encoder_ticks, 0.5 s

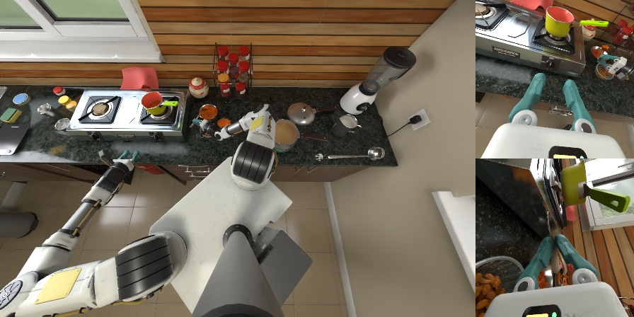R joints 66 111 43 84 -79 -43 65, 553 -245 105, 96 24 -14, 13 6 99, 2. L joints 67 92 62 111 24 -3 -125, 533 111 234, 63 -63 -45, -70 -71 0, 29. Torso joints 887. Camera -17 -39 913, 26 -25 -93, -70 -71 0
2796,3307,2535,2999,1148,1558,2790,2,2810,3092,2754,3309,2319,2018,621,29,887

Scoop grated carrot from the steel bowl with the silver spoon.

2797,3305,2537,3011,1160,1559,2761,0,2810,3092,2754,3310,2319,2017,621,29,887
